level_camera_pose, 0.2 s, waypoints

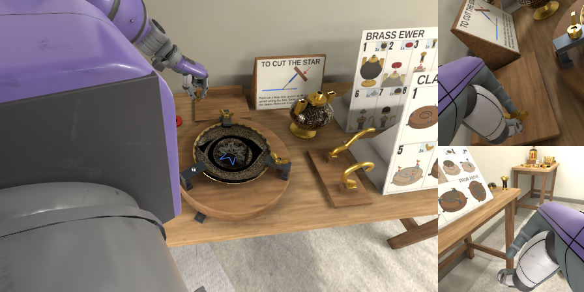R 420 379 -81, 0 79 61, 94 -21 26, 8, tips 15 30 124, 16 63 126, 6 43 74, -10 40 66. L -72 401 554, 0 100 0, -95 0 -33, 2, tips 15 -35 123, 16 -60 125, 7 -44 65, -10 -41 57. Base. Head 56 50. Camera 483, 0 77 64, 100 0 0
R605595230500579561594479526008t500500500i500500500m500500500r500500500 L482600389500600500405500467002t500500500i500500500m500500500r500500500 B500500500 E500500

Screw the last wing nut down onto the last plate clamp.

R605595230500579561594479527010r500500499 L482599381500600500402500483000t504472488i505528487m500499498r500499499
